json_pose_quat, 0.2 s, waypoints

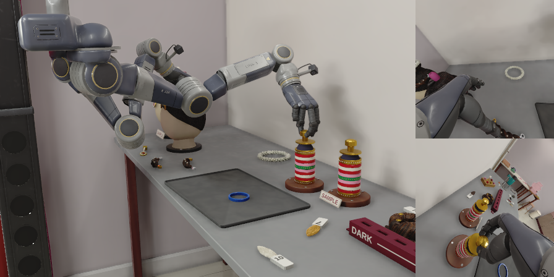R 662 -274 930, 1 0 -100, -2 -100 0, 22, tips 15 26 124, 25 62 125, 6 64 125, -10 42 56, -22 41 51. L 474 140 982, 16 -30 -94, -88 -48 0, 96, tips 15 12 123, 21 -106 124, 4 -106 125, -13 -107 122, -28 -104 102. Base. Camera -119 -1322 1209, 40 89 -22, 91 -41 -3
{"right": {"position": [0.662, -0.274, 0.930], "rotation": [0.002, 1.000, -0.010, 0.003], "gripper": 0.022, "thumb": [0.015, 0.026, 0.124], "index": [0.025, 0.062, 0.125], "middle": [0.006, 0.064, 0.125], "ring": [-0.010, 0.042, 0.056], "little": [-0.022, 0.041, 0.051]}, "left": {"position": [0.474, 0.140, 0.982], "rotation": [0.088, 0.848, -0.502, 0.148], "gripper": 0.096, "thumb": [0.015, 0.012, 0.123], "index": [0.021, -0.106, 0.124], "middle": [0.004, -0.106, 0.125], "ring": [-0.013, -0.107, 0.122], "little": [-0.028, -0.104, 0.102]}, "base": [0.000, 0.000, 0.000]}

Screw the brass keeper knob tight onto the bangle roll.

{"right": {"position": [0.660, -0.274, 0.930], "rotation": [0.001, 1.000, -0.011, -0.001], "gripper": 0.007, "thumb": [0.016, 0.038, 0.121], "index": [0.023, 0.056, 0.123], "middle": [0.006, 0.055, 0.122], "little": [-0.022, 0.042, 0.051]}, "left": {"position": [0.474, 0.141, 0.982]}}
